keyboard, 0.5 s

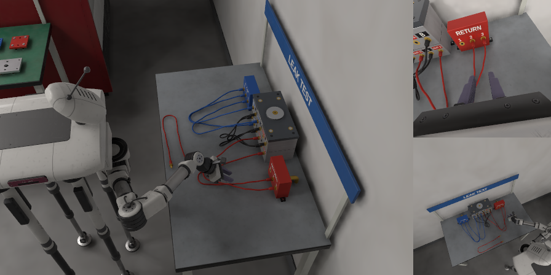R 81 1455 993, 70 71 10, 15 -1 -99, 29. Base. Camera 1621, -1 76 64, 100 2 0

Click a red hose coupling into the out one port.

B -31 78 0.0
